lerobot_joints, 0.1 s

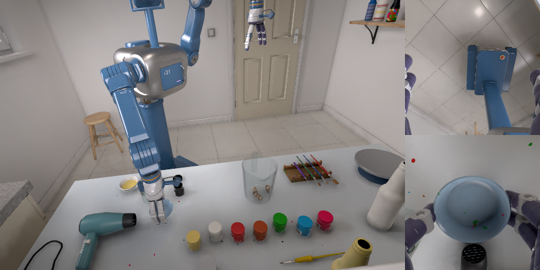R joints 110 31 50 -11 -58 18, 618 -510 64, -1 1 -100, 74 -67 -1, 66, tips 0 -44 145, 12 39 147, -12 39 147. L joints 161 0 73 0 -87 90, 549 225 457, 0 0 -100, 0 -100 0, 126, tips 0 75 145, 12 -74 147, -12 -74 147. Torso joints 673. Camera 1071 -742 621, -60 62 -51, 75 65 -10
{"right_j1.pos": 110.1, "right_j2.pos": 31.4, "right_j3.pos": 49.5, "right_j4.pos": -11.3, "right_j5.pos": -57.9, "right_j6.pos": 18.3, "right_grip.pos": 53, "right_thumb_x.pos": 0.0, "right_thumb_y.pos": -44.5, "right_thumb_z.pos": 145.4, "right_index_x.pos": 11.5, "right_index_y.pos": 38.9, "right_index_z.pos": 146.7, "right_middle_x.pos": -11.5, "right_middle_y.pos": 38.9, "right_middle_z.pos": 146.7, "left_j1.pos": 161.2, "left_j2.pos": 0.0, "left_j3.pos": 72.8, "left_j4.pos": 0.0, "left_j5.pos": -87.4, "left_j6.pos": 90.0, "left_grip.pos": 100, "left_thumb_x.pos": 0.0, "left_thumb_y.pos": 75.2, "left_thumb_z.pos": 145.4, "left_index_x.pos": 11.5, "left_index_y.pos": -74.1, "left_index_z.pos": 146.5, "left_middle_x.pos": -11.5, "left_middle_y.pos": -74.1, "left_middle_z.pos": 146.5, "t1.pos": 672.8}

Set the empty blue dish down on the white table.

{"right_j1.pos": 104.8, "right_j2.pos": 30.6, "right_j3.pos": 46.6, "right_j4.pos": -8.4, "right_j5.pos": -55.7, "right_j6.pos": 16.9, "right_grip.pos": 41, "right_thumb_x.pos": 0.0, "right_thumb_y.pos": -32.2, "right_thumb_z.pos": 144.7, "right_index_x.pos": 11.5, "right_index_y.pos": 26.5, "right_index_z.pos": 145.3, "right_middle_x.pos": -11.5, "right_middle_y.pos": 26.5, "right_middle_z.pos": 145.3, "left_j1.pos": 161.2, "left_j2.pos": 0.1, "left_j3.pos": 72.8, "left_j4.pos": -0.1, "left_j5.pos": -87.5, "left_j6.pos": 90.0, "left_grip.pos": 100, "left_thumb_x.pos": 0.0, "left_thumb_y.pos": 75.1, "left_thumb_z.pos": 145.4, "left_index_x.pos": 11.5, "left_index_y.pos": -74.1, "left_index_z.pos": 146.5, "left_middle_x.pos": -11.5, "left_middle_y.pos": -74.1, "left_middle_z.pos": 146.5, "t1.pos": 673.0}
